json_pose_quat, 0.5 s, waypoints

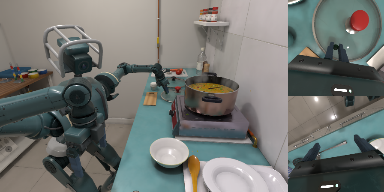R 324 -348 1045, 0 0 -100, 0 100 0, 110. L 367 535 899, 30 29 -91, 70 -71 0, 17. Base. Camera 603 -660 1411, -30 86 -41, 95 32 -3
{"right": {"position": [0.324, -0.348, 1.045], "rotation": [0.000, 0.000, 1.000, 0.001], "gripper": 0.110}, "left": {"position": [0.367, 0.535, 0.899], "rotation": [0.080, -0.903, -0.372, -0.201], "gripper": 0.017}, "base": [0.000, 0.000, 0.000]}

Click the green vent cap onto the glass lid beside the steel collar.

{"right": {"position": [0.325, -0.347, 1.046], "rotation": [0.000, 0.000, 1.000, 0.000]}, "left": {"position": [0.367, 0.535, 0.901], "rotation": [0.079, -0.905, -0.370, -0.192], "gripper": 0.030}}
